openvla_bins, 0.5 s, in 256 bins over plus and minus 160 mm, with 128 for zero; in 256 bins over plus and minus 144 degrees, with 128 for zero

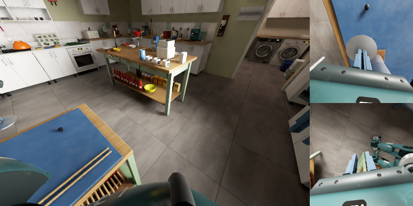R 368 77 254, -1 79 61, -8 61 -79, 25. L -634 67 411, -1 79 62, 49 54 -68, 3. Base. Head 11 39. Camera 1310, 0 -78 -62

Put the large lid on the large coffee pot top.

128 128 128 128 128 128 57 95 151 43 128 128 128 1 128 128 128 128 128
